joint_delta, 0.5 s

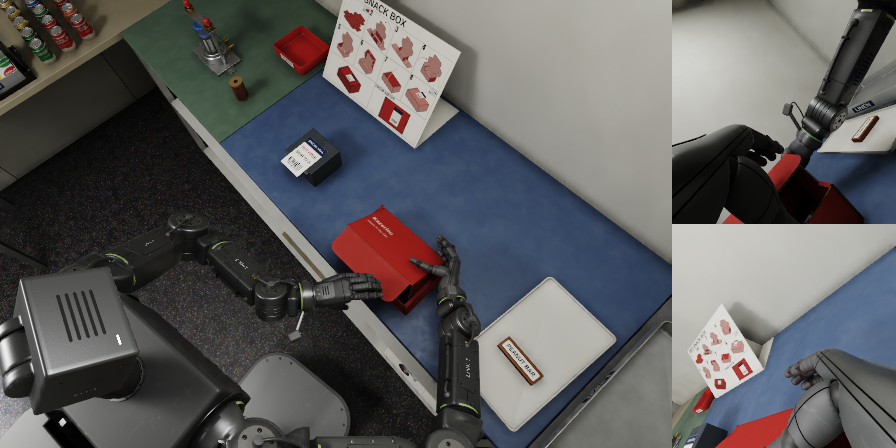R joints 51 53 -79 79 12 18 152, 602 -186 973, 16 98 -11, 95 -19 -26, 81, tips 13 -9 103, 18 89 104, 4 89 106, -10 90 102, -20 78 89. L joints 44 19 -83 121 -13 -59 63, 406 -140 1010, 43 -40 -81, -60 54 -59, 81, tips 13 11 103, 18 -89 104, 3 -90 105, -11 -90 102, -24 -87 86. Torso joints 801. Base. Camera 223 -360 1979, 27 35 -90, 61 -78 -12

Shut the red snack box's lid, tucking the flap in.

R488492505485508513502500t498502500i500500500m500500500r500500500l494502500 L500499501496501503500500t500499500i500500500m500500500r500501500l500499499 B500500500
